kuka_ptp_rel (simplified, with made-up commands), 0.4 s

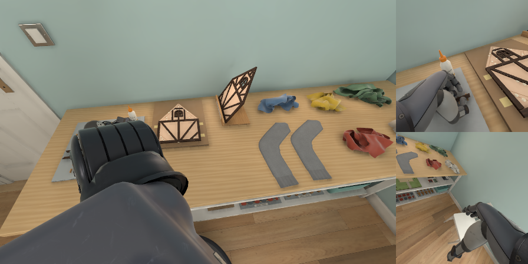R joints 70 122 -48 121 109 -69 6, 324 -487 409, 0 0 -100, 100 0 0, 96, tips 15 -12 123, 21 106 124, 4 106 125, -13 107 122, -28 104 102. L joints -19 12 86 91 55 -70 -14, 143 675 21, 41 -16 -90, -46 -89 -4, 5, tips 17 -32 107, 18 -62 108, 6 -44 74, -10 -40 66, -21 -39 59. Torso joints 747. Base. Head 55 50. Camera 94 63 653, 37 52 -77, 82 -58 0

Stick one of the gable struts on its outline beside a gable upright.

R: PTP_REL {A1 0.03, A2 0.07, A3 0.08, A4 0.12, A5 0.02, A6 -0.03, A7 0.08}
L: PTP_REL {A1 0.45, A2 -0.51, A3 -0.02, A4 -0.90, A5 0.10, A6 1.40, A7 -1.08}
